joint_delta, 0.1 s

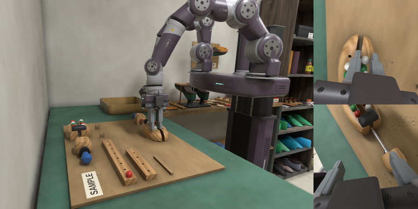R joints 19 -1 85 82 77 41 -157, 364 -141 87, 25 59 -77, 92 -39 -1, 94. L joints -22 39 32 81 -14 31 123, 448 60 66, 0 14 -99, 100 -3 0, 22. Torso joints 786. Base. Camera 778 733 298, -43 -88 -19, -90 44 3

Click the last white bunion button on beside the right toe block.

L500484496510504510495500 B500500500
